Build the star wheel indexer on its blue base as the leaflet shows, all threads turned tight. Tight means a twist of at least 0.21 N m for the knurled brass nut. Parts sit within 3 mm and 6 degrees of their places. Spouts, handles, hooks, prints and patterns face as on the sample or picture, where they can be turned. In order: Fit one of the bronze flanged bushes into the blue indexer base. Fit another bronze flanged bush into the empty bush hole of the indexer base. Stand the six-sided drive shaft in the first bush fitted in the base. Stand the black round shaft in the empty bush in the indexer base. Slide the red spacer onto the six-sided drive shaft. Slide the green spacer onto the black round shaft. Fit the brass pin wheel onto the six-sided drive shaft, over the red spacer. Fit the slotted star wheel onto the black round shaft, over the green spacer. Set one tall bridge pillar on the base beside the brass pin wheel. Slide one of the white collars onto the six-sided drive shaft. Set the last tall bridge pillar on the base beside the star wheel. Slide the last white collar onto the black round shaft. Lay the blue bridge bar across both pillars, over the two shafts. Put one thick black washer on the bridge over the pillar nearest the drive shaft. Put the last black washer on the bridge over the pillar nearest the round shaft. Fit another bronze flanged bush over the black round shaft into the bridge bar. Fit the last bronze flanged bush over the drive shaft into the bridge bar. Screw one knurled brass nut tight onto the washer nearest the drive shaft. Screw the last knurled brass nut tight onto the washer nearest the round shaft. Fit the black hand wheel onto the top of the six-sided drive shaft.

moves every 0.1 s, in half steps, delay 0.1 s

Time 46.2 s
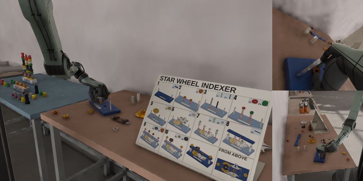C516 R445604560518596477594476475009t523536629i524574631m508554578r487551570e410536493

hold
hold
R499500502
R499498502m500501499r500501499
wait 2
R498498499512500500500
R497498498521500502500
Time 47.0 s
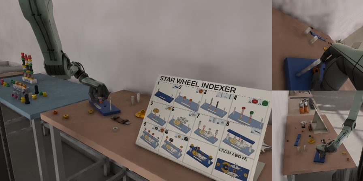C516 R445604560518596478594476475009t523536629i524574631m508555576r487552567e410538491

R498498496523498505500
R499498494522498510500
R501498496517500514500
R501500498512500518500
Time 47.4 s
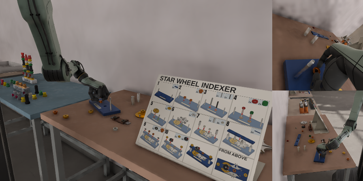C516 R445604559513599494595486472009t523536629i525574631m508555576r487552567e412543481

R503502499507500519500
R503502499505500518500
R501502498505500515500
R501502498504500512500
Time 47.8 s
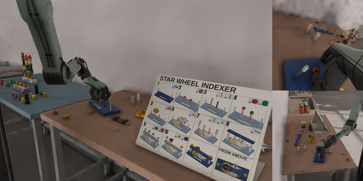C516 R445604559501600500596498472009t523536629i525574631m508555576r487552567e414544478

R501504498501500506500
R500504500499500497500
R500504500497500493500
hold
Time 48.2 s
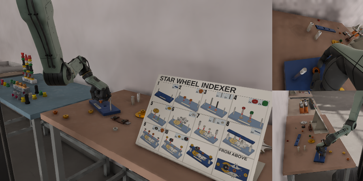C516 R445604559498600501596503472009t523536629i525574631m508555576r487552567e415545477

hold
R501510498498500499500t501513494i502487494
R501514498t501514493i502486493
R499514497
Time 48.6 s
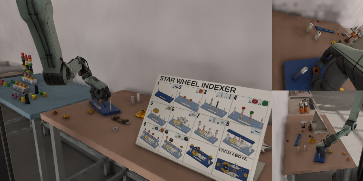C516 R445604560500600500596500472009t523536629i525574630m508555576r487552567e414544478

R501516496t501515493
hold
hold
R500510493t501514494i502486494
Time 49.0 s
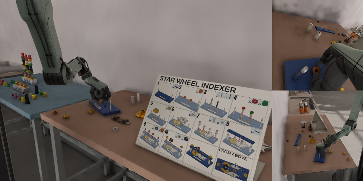C516 R445604560500600501596500472009t523536629i524574630m508555576r487552567e414544478

R500506493t501513494i502487495
R498504492
R499500490t500512494i502488495
hold
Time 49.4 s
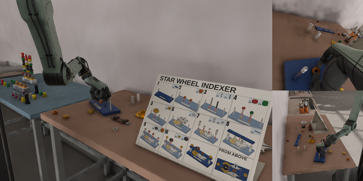C516 R445604559500600500596500472009t524536629i524574630m508555576r487552567e414545477

R501500496i502489495
R499498497
R500496500
R500494500
